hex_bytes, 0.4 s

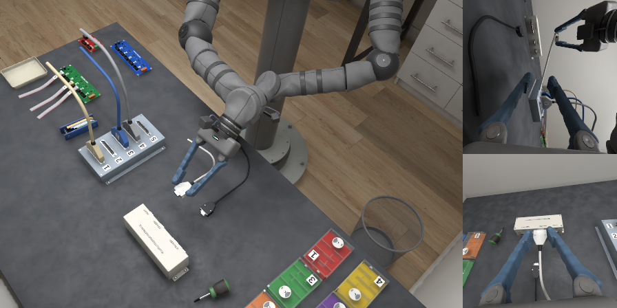R -41 923 552, -56 54 -63, -75 0 66, 31. L 36 999 767, -66 9 -75, -29 -95 14, 36. Camera 1073, 6 82 58, 100 -8 0

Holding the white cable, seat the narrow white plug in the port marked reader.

800800800800800800FFF6D18EC8FC800800800B69
